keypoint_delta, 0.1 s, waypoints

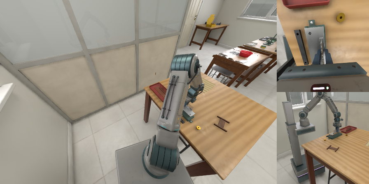R 421 667 497, 0 100 0, 88 1 48, 14. Base. Camera 1514, 0 71 70, 100 0 0

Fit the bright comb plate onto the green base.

R500508499512499507488499494 B500500500
